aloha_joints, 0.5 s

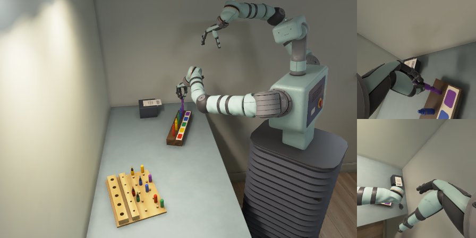R joints 142 40 -89 80 -110 101 -142, 490 20 496, 0 0 -100, 100 0 0, 81, tips 13 -10 103, 18 89 104, 3 90 105. L joints 77 19 -46 62 60 -92 79, 668 37 152, 0 0 -100, -100 -4 0, 4, tips 13 -29 104, 20 -46 105, 5 -45 106. Torso joints 239. Base. Camera -313 1270 934, 55 -66 -51, -78 -63 -2
[1.347, 0.338, -0.811, 1.076, 1.047, -1.610, 1.372, 0.05, 0.013, -0.029, 0.104, 0.020, -0.046, 0.105, 0.005, -0.045, 0.106, 2.481, 0.702, -1.554, 1.395, -1.918, 1.769, -2.478, 1.00, 0.013, -0.010, 0.103, 0.018, 0.089, 0.104, 0.003, 0.090, 0.105, 0.239, 0.000, 0.000, 0.000]

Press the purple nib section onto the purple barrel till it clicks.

[1.324, 0.328, -0.825, 1.060, 1.014, -1.566, 1.361, 0.00, 0.013, -0.034, 0.103, 0.020, -0.044, 0.104, 0.005, -0.042, 0.104, 2.481, 0.702, -1.554, 1.395, -1.918, 1.769, -2.478, 1.00, 0.013, -0.010, 0.103, 0.018, 0.089, 0.104, 0.003, 0.090, 0.105, 0.239, 0.000, 0.000, 0.000]
